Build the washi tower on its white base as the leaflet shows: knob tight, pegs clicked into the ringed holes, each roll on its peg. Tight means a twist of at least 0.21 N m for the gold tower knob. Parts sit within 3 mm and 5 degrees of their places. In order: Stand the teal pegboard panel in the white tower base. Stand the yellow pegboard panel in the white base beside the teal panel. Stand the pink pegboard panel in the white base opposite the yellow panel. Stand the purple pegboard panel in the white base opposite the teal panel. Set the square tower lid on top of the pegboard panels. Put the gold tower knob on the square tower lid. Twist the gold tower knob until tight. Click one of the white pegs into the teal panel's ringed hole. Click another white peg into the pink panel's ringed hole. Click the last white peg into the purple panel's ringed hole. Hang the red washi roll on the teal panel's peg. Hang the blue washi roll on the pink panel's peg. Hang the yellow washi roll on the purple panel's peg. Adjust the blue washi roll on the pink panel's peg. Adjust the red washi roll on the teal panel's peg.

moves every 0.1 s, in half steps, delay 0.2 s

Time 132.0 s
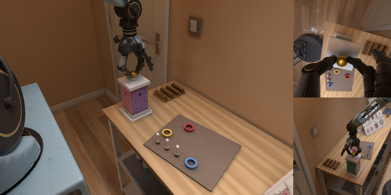C535 R481609451500600500574500567026t500474675i530597676m500523678r470595676e421460391

R501502497500596500500
R501502497498596501500t500504499i500501500r500501500
R501500497498594501500e461532513
R501502497500592500500
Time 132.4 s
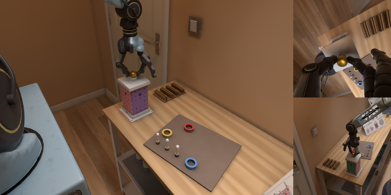C535 R481609451500600500600500503026t500475675i530594676m500524678r470595676e412467394

R498502497500590500500e460534511
R498502497500592500500
R498502497498592501500
R498502497498590501500t500503499m500493498e469534511
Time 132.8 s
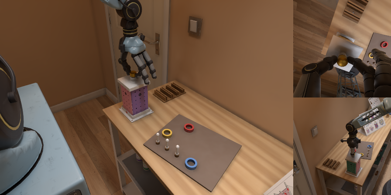C535 R481609451500600500579500438026t500474675i530596676m500524678r470596676e404473396

R498502497500578500500t500501500m500497500
R498502497500562500500t500499500m500501500
R499502498500536500500e489516504
Rt500499500
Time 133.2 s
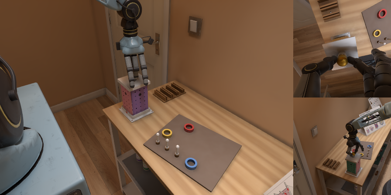C535 R481609451500600500526500403027t500474675i530596676m500524678r470596676e397480398

Rt500499500m500500499
Rt500497500m500502500
Rt500495500m500504500
Rm500504500
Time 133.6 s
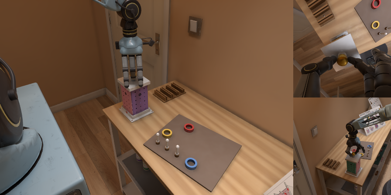C535 R481609451500600500510500401031t500472676i530596676m500526678r470596676e395482399

Ri500510495r500510495
Ri500517490r500517491
Ri500517490r500517490
R499500498500492500500i500516489r500516489
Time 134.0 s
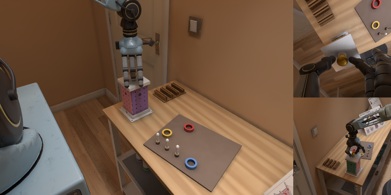C535 R481609451500600500510500401039t500468676i530600674m500530678r470600674e395482399

R501500497500468500500i500514489r500512490
R502498499500442500500i500511491r500511491e520480495
R502498499500424500500
R500500500500414500500e530470492
